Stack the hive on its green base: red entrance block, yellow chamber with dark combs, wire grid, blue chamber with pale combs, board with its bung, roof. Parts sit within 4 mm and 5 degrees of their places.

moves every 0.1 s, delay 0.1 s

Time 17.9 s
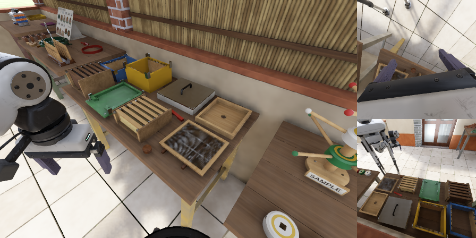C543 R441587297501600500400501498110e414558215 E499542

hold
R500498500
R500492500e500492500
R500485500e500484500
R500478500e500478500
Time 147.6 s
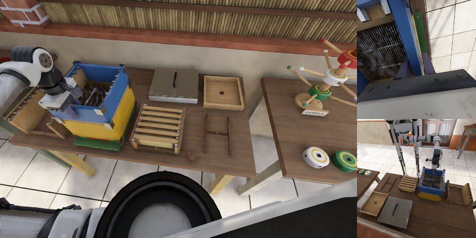C555 R402623340501600500487500401030e402568250 E485555

R500496500
R500489500
R500476500
R500462500
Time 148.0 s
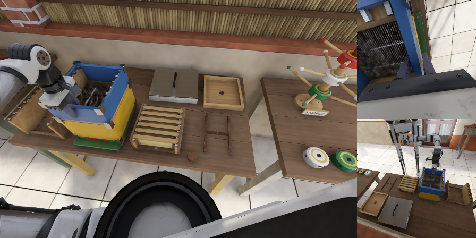C555 R402618340501600500487500401030e403566249 E485554

R503453499
R508452499
R520463498
R536482497
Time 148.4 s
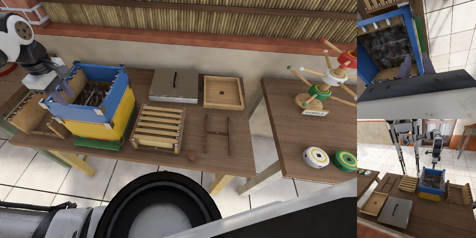C555 R405600340501600501487501401030e404557250 E485554

R549497495
R555504494
R555508494500500500496
R555512495
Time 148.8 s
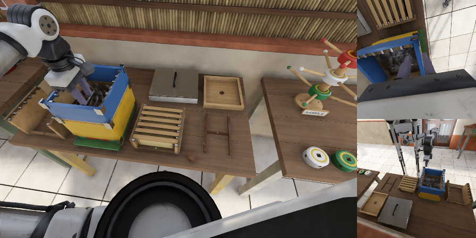C555 R427600338500600501487501401030e405555250 E485554

R552519495
R548528496
R542536496
R537541497
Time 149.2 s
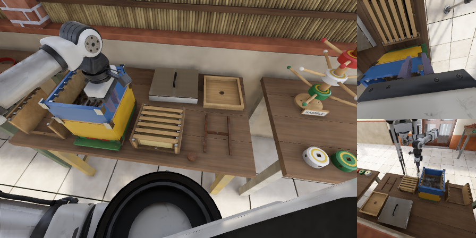C555 R447611336500600500487500401026e405557255 E485554

R534544497
R533545497
R532546497
R532546497e501524522
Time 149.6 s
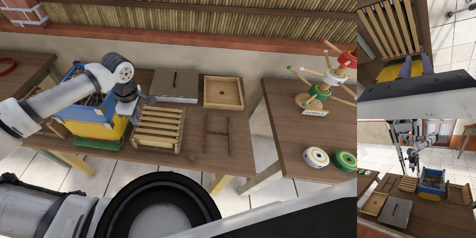C555 R461630334500600500487500401026e404564263 E485554

R529544497e504525524
R523542498
R514534499
R506521500
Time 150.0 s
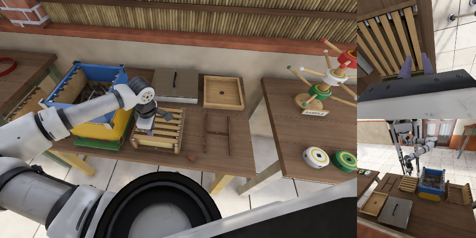C555 R470646333500600500487500401026e405572270 E485554

R501510500
hold
hold
R500500500
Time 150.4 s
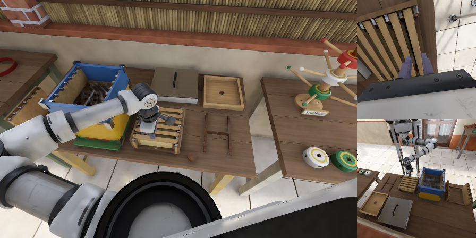C555 R471650333500600500487500401026e406575272 E485554

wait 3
R501506499
R501512499
R501519499
R501522500
R501522500
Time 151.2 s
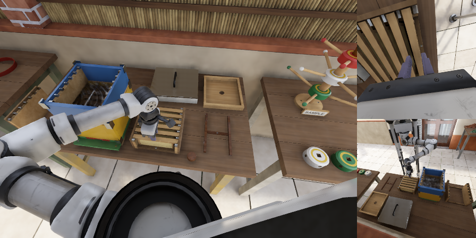C555 R471656333500600500487500401026e406579273 E485554

R501519500
R500512500
R500506500
hold
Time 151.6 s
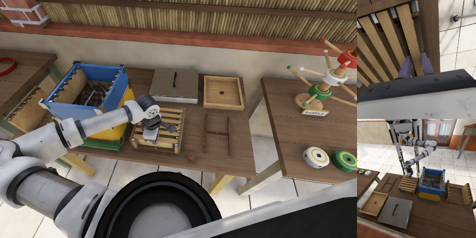C555 R472663333500600500486500401026e406581274 E485554

hold
R499500500500500500474
hold
hold
